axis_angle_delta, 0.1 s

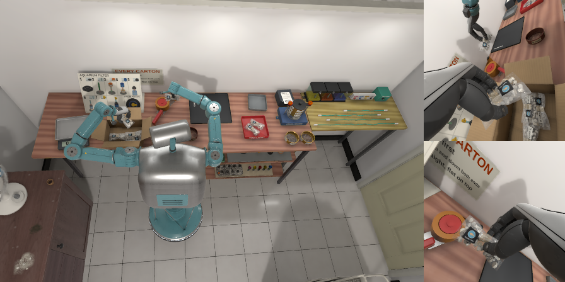R 615 14 214, 0 0 -100, 100 -3 0, 13, tips 15 28 124, 21 56 126, 5 58 125. L 381 318 241, 0 0 -100, -72 69 0, 31, tips 16 -20 124, 21 -66 125, 4 -66 125. Base. Camera -605 -63 1734, 48 -10 -87, -4 -99 10

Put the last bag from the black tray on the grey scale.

right position: -0.2 0.1 0.1; rotation: -0.31 -0.95 -0.03 0.1; gripper: 0.0; thumb: 0.1 0.7 -0.2; index: 0.0 -0.4 -0.1; middle: 0.0 -0.2 -0.1
left position: -0.1 0.1 0.1; rotation: -0.87 -0.47 -0.12 0.1; gripper: 1.7; thumb: 0.0 -0.7 -0.1; index: 0.0 0.3 -0.1; middle: 0.0 0.1 -0.1
base: -0.3 4.5 6.2
